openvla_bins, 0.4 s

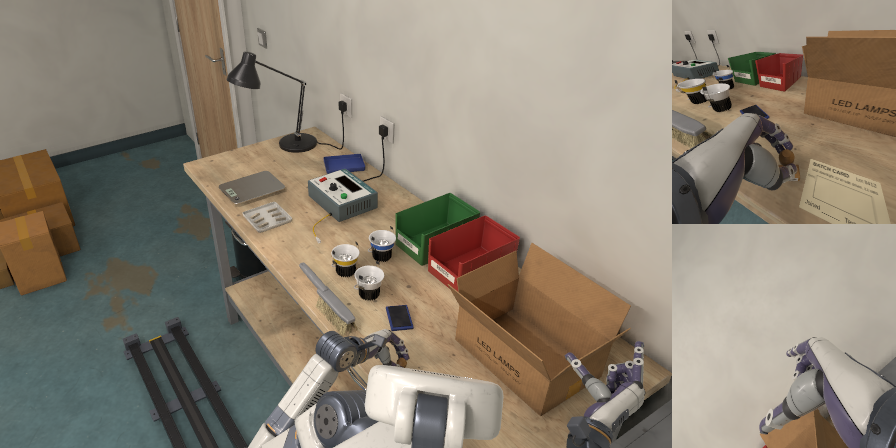R 483 232 1044, 2 -70 72, 94 -22 -25, 72, tips 15 -12 123, 16 105 124, 6 44 74, -10 40 66, -21 39 60. L 161 341 1440, 63 67 39, -26 65 -71, 20, tips 15 -28 124, 24 -62 125, 7 -64 126, -10 -40 61, -21 -40 55. Base. Camera 1161, -3 -83 -56

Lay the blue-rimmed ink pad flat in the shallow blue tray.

128 128 128 128 128 128 191 128 128 128 128 128 128 128 128 128 128 128 128 128 128 128 130 114 121 128 128 128 14 128 128 128 128 128 128 128 128 128 128 128 127 128 128 127 128 128 128
